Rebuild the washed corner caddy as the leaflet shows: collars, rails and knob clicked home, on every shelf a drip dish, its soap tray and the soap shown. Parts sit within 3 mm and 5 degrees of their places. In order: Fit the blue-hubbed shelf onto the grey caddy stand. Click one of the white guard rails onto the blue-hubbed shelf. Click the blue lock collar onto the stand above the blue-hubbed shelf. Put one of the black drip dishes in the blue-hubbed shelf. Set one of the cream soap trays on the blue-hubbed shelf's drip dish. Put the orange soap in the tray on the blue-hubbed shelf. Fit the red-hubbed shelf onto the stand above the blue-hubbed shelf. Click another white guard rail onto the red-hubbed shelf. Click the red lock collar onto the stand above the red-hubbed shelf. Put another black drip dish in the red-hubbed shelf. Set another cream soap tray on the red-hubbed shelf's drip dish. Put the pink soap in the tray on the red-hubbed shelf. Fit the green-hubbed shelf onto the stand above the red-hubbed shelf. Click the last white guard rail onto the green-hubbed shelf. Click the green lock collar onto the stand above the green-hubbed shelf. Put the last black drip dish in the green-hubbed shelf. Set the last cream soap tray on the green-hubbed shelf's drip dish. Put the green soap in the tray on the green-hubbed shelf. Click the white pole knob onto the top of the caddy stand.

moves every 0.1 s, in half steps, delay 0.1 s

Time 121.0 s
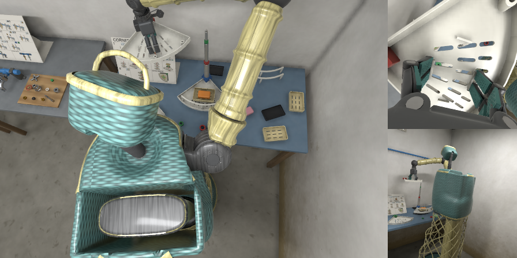C569 R443692434501600500521499402090e547603394

B500500427
B500500432
B500500438
B500500446
B500500455
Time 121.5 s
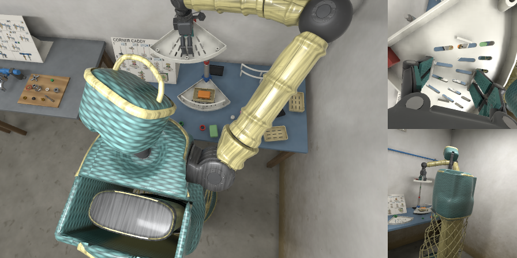C569 R483691430501600499495499400090e574603363

R496498501 B500500465
B500500476
R496500501 B500500487
R496500501
hold
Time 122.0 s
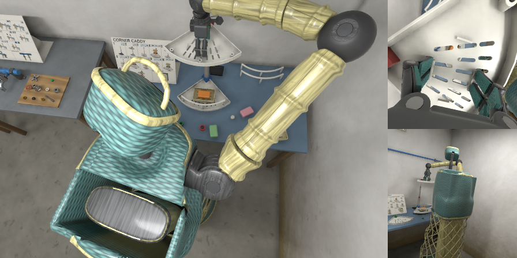C569 R497691426501600499486499401090e583603348

hold
hold
hold
R500480500
R499470501
R500496500
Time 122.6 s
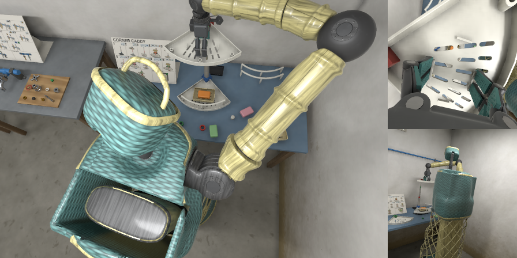C569 R497690426501600499486499401090e583603347

R500534500
R500556503
R500560503
R500568500
R500576497
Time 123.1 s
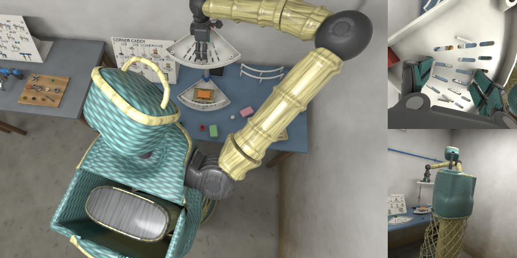C569 R497698427501600499486499401090e583605350

R500574497
R499566499
R499548499
R499528499
R500512500
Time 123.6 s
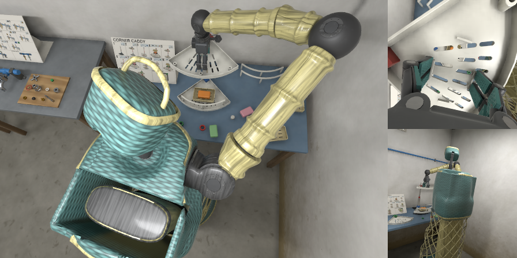C569 R497717426501600499486499401090e583612357

R500504500
R500500500
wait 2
R497500500
R494504500
R497514500
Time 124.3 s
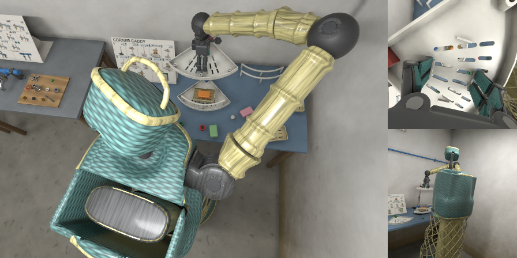C569 R497719426501600499486499401090e583613358

R499520499
R500518500
R500512500
R499506499
hold
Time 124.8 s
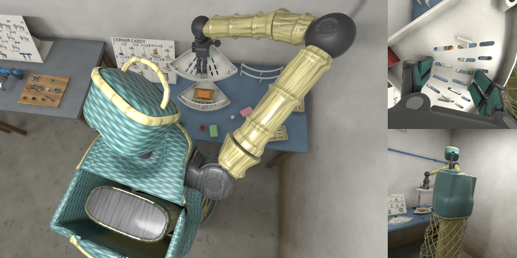C569 R497724426501600499486499401090e583615359

hold
hold
R499520499
R499544499
R500566500
R500578500
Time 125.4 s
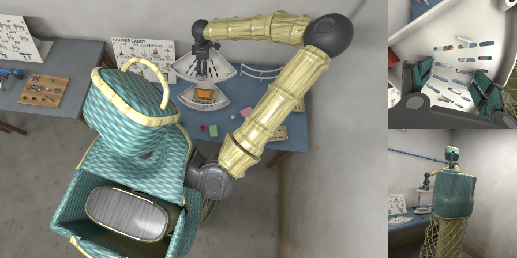C569 R497729426501600499486500401090e582617361

R499582499
R499580499
R499568499
R499554499
R500538500
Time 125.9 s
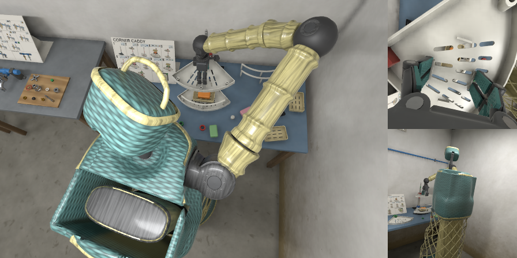C569 R496750426501600499486499401090e580627370

R500524500
R500510500
R499504499
hold
hold
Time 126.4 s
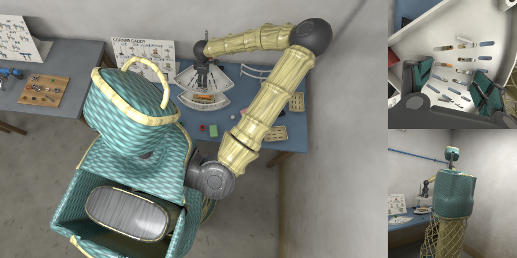C569 R496757426501600499486500401090e579630372

hold
R500502500
R499506499
R499514499
R499522499e494508509
R500526497e493510510
